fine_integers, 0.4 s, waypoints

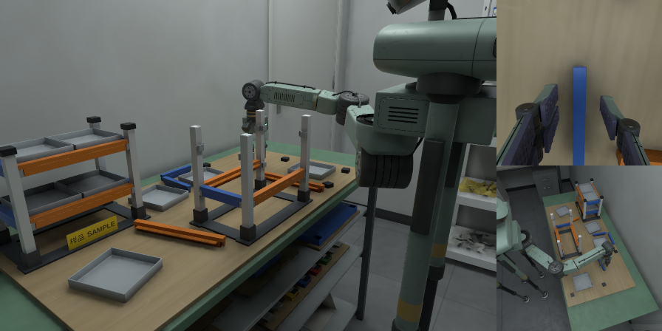R 779 -278 70, 1 -8 -100, -99 -12 0, 45. Base. Camera 1 809 461, 57 -76 -31, -80 -60 -1
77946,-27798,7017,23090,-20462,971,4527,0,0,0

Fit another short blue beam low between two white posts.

77905,-28078,4817,23084,-20466,951,2918,5,60,2
